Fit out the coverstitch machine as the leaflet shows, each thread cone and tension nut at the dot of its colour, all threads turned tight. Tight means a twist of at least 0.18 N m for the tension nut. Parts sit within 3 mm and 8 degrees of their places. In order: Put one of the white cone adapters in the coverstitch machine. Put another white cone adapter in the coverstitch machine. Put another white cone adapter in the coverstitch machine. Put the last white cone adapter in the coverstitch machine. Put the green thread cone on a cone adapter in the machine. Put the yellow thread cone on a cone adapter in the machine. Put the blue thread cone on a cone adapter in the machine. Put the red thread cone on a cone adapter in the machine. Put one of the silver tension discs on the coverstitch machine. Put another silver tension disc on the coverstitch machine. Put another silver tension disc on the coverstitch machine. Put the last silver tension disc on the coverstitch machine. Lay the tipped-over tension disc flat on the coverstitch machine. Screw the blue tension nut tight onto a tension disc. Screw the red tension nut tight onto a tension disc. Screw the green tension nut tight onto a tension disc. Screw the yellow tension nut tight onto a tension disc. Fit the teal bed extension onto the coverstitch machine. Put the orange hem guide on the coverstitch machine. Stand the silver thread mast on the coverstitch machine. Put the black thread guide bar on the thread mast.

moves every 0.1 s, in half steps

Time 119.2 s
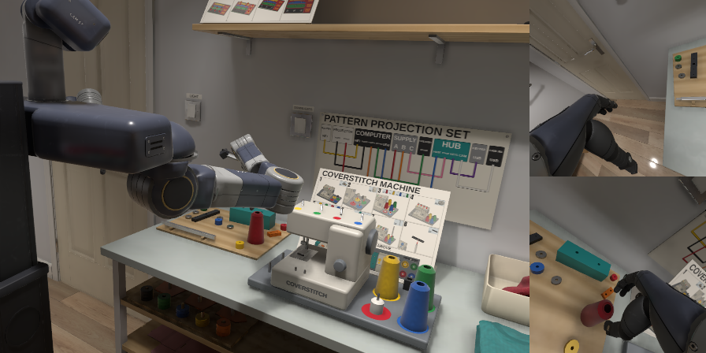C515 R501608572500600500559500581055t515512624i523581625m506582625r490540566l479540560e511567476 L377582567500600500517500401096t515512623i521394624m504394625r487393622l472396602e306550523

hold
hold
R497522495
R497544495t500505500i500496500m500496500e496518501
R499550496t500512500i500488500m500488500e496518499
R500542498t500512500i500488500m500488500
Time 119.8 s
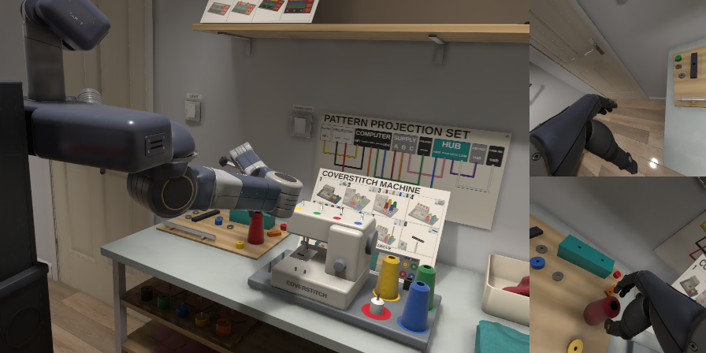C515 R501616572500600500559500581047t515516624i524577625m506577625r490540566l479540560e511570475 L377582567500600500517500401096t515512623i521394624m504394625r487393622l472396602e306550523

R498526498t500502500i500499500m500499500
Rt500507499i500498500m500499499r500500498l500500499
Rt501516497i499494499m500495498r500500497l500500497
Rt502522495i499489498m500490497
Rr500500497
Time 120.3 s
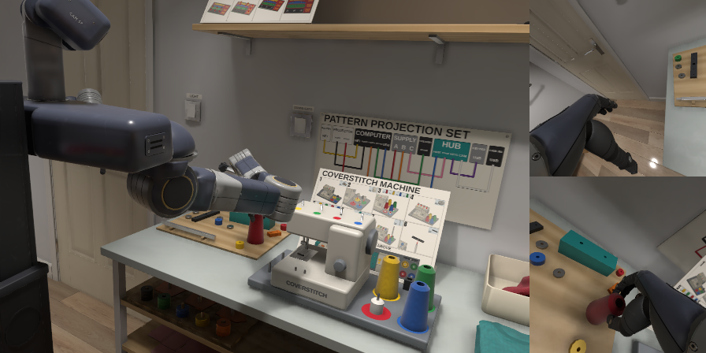C515 R500620572500600500559500581035t515523624i524573625m506572625r490540564l479540558e511572475 L377582567500600500517500401096t515512623i521394624m504394625r487393622l472396602e306550523

Rt502522494i499486497m500489497r500500497l501501498
Rl501501498
Rr500500497l501501498
R503496497i498487497l500500498
R510480490t503522494r500501497l500500498
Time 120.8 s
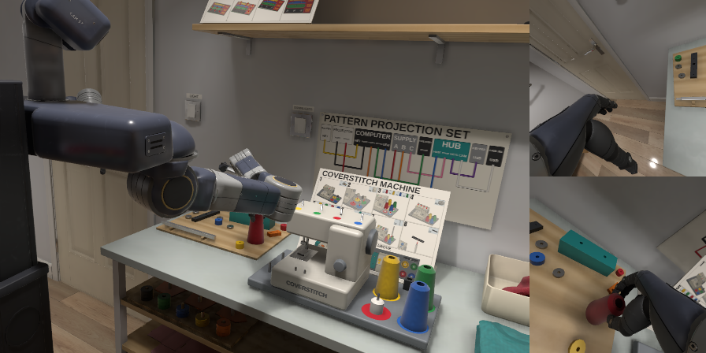C515 R501619571500600500559500581034t515523624i524572625m506571625r490540559l479541554e511572475 L377582567500600500517500401096t515512623i521394624m504394625r487393622l472396602e306550523

R525460481
R549454466r500501498l500501498
R570456452e535484454
R584462445e537486445
R586468443r500501499l500501499e534490440
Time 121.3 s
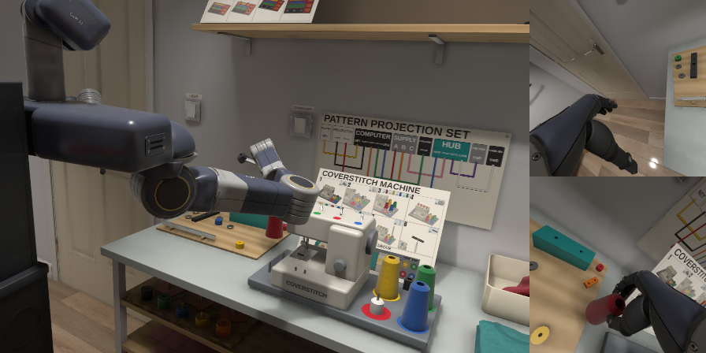C515 R518608560500600500559500581034t515523624i524572625m506571625r490541557l478541552e519568464 L377582567500600500517500401096t515512623i521394624m504394625r487393622l472396602e306550523

R588472444e529490443
R588474444e523494444
R588474446500502500500e518496449
R589472448e514492454
R591470449e513486462
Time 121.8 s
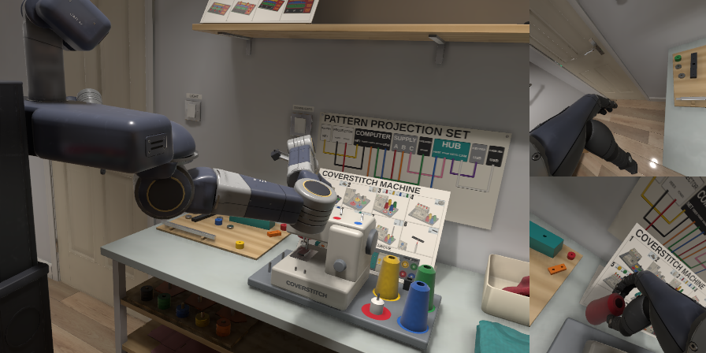C515 R544601546500600500560500580034t515523624i524572625m506571625r490542556l478542551e525566448 L377582567500600500517500401096t515512623i521394624m504394625r487393622l472396602e306550523

R591470449e510486465
R589470450e506490471
R587470450e505488477
R588470446500494500500e505484479
R586472443500490500500
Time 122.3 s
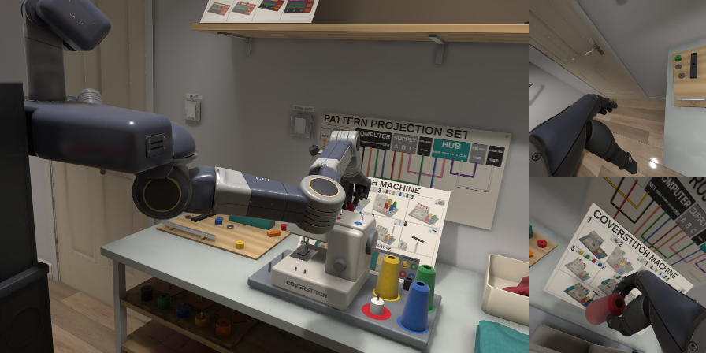C515 R566594533500600500558500581034t515523624i524572625m506571625r490542556l478542551e527562439 L377582567500600500517500401096t515512623i521394624m504394625r487393622l472396602e306550523

R585472441500486498500
R582474436500482498500
R573476428500478500500
R564474422500476500500
R549474410500474498500
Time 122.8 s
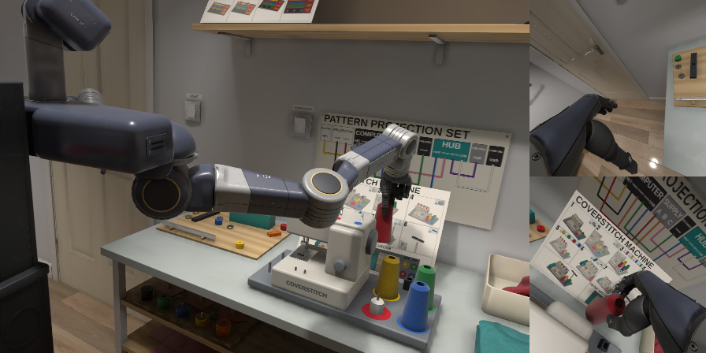C515 R589587514499600500543500590034t515523624i524572625m506571625r490542556l478542551e528558437 L377582567500600500517500401096t515512623i521394624m504394625r487393622l472396602e306550523

R530476402498472498500
R504478397498472498500e503492449
R482482398500474500500e500502428
R463490400500474500500
R450498403500474500500
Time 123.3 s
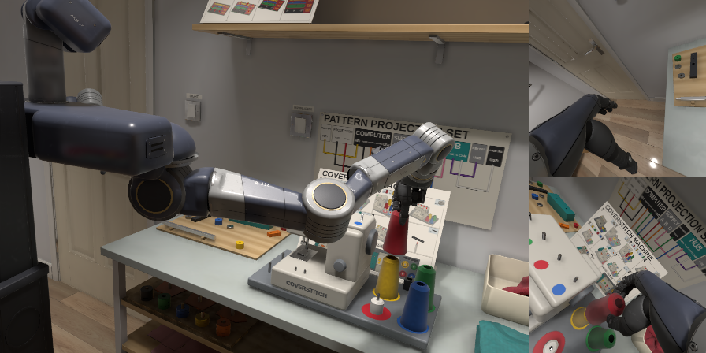C515 R588583484501600501515499599034t515523624i524572625m506571625r490542556l478542551e528559420 L377582567500600500517500401096t515512623i521394624m504394625r487393622l472396602e306550523

R444512410500474500500
R442528418498476502500e473540426
R447550433498480502500
R456566449500484502500
R472564471500488502500
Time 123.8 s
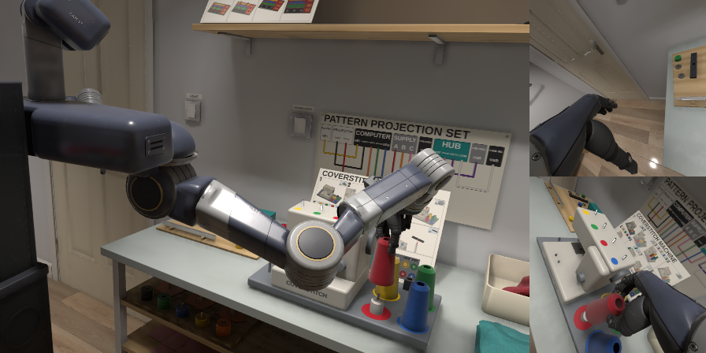C515 R575595465500600500496500600034t515523624i524572625m506571625r490542556l478542551e521572401 L377582567500600500517500401096t515512623i521394624m504394625r487393622l472396602e306550523

R488548489500492500500
R494526499
R496506499
hold
R498496498500500502500
